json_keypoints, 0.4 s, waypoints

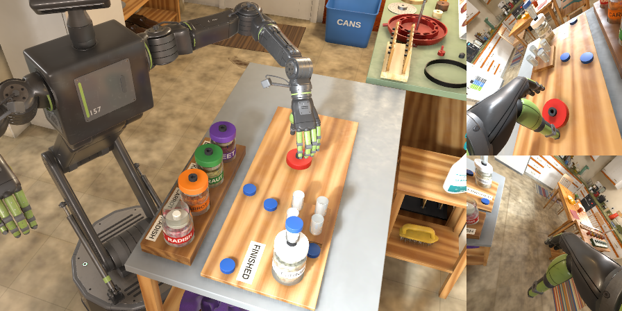R 359 -350 281, 0 0 -100, 100 0 0, 96, tips 15 -12 123, 21 106 124, 4 106 125, -13 107 122, -28 104 102. L 455 409 89, 0 0 -100, -86 52 0, 94, tips 15 8 124, 21 -100 126, 4 -102 126, -13 -102 122, -28 -101 104. Base. Camera 1112 -414 991, -56 48 -68, 65 76 0
{"right": {"points": [358.7, -350.4, 401.5, 300.5, -350.3, 281.5, 416.5, -350.3, 281.4], "thumb": [14.9, -12.0, 123.1], "index": [21.1, 105.6, 124.2], "middle": [3.9, 106.3, 125.3], "ring": [-12.5, 106.7, 121.6], "little": [-28.2, 104.4, 102.2]}, "left": {"points": [454.4, 409.5, 209.1, 405.8, 438.6, 88.9, 503.3, 379.5, 89.2], "thumb": [14.8, 8.0, 124.3], "index": [20.9, -100.1, 126.0], "middle": [3.6, -101.9, 125.5], "ring": [-13.0, -101.9, 121.7], "little": [-28.3, -101.2, 104.0]}, "base": [0.0, 0.0, 0.000]}

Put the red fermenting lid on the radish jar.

{"right": {"points": [358.8, -350.9, 401.3, 300.7, -350.6, 281.3, 416.7, -350.6, 281.2]}, "left": {"points": [456.5, 407.8, 149.6, 407.9, 436.8, 29.4, 506.1, 378.7, 29.8], "thumb": [14.8, 8.1, 124.6], "index": [20.9, -101.5, 125.9], "middle": [3.7, -102.5, 125.5], "ring": [-13.0, -102.0, 121.6]}, "base": [-0.1, -0.1, 0.000]}
